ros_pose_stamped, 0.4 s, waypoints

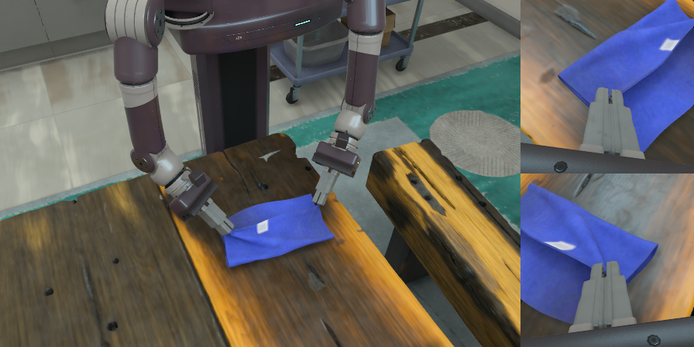R 455 -272 49, 61 46 -65, 60 -80 0, 3. L 476 -47 54, 42 -63 -65, -84 -55 -1, 2. Camera 1054 -474 865, -63 30 -72, 43 90 0
right_pose: {position: {x: 0.4549, y: -0.2719, z: 0.0488}, orientation: {x: -0.863, y: -0.286, z: -0.395, w: 0.134}}
right_gripper: {position: 0.0026}
left_pose: {position: {x: 0.4760, y: -0.0473, z: 0.0537}, orientation: {x: 0.798, y: -0.433, z: 0.371, w: 0.195}}
left_gripper: {position: 0.0016}

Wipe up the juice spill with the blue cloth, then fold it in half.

right_pose: {position: {x: 0.4522, y: -0.2718, z: 0.0462}, orientation: {x: -0.863, y: -0.286, z: -0.393, w: 0.133}}
right_gripper: {position: 0.0000}
left_pose: {position: {x: 0.4735, y: -0.0473, z: 0.0513}, orientation: {x: 0.798, y: -0.432, z: 0.371, w: 0.195}}
left_gripper: {position: 0.0000}
